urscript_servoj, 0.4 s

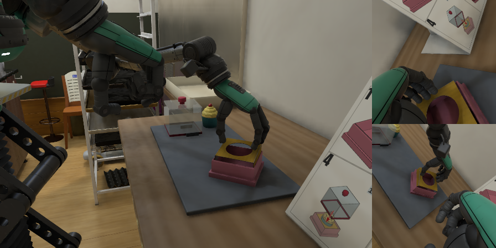R joints 27 95 -27 135 85 -45 9, 388 -235 217, 2 2 -100, 80 59 3, 20, tips 17 22 107, 17 72 107, 7 43 74, -10 40 66, -21 39 59. L joints 53 3 -48 68 27 -66 16, 597 -60 90, 0 0 -100, -88 47 0, 58, tips 15 -10 125, 21 -84 125, 4 -83 126, -12 -84 122, -27 -86 109. Torso joints 302. Base. Camera 444 -629 341, 6 94 -34, 100 -6 -1
servoj([0.4659, 1.6545, -0.4746, 2.3547, 1.4782, -0.7911, 0.1572]) # right
rq_move(201) # right
set_thumb([0.017, 0.022, 0.107]) # right
set_index([0.017, 0.072, 0.107]) # right
set_middle([0.007, 0.043, 0.074]) # right
set_ring([-0.010, 0.040, 0.066]) # right
set_little([-0.021, 0.039, 0.059]) # right
servoj([0.9194, 0.0499, -0.8421, 1.1869, 0.4636, -1.1466, 0.2874]) # left
rq_move(100) # left
set_thumb([0.015, -0.010, 0.125]) # left
set_index([0.021, -0.084, 0.125]) # left
set_middle([0.004, -0.083, 0.126]) # left
set_ring([-0.012, -0.084, 0.122]) # left
set_little([-0.027, -0.086, 0.109]) # left
set_torso([0.302])
set_base([0.000, 0.000, 0.0000])

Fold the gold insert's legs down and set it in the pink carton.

servoj([0.4658, 1.6554, -0.4750, 2.3545, 1.4792, -0.7900, 0.1565]) # right
set_middle([0.007, 0.044, 0.073]) # right
set_ring([-0.010, 0.040, 0.065]) # right
servoj([0.8949, 0.0419, -0.8523, 1.1486, 0.4480, -1.0957, 0.2832]) # left
set_little([-0.028, -0.087, 0.110]) # left
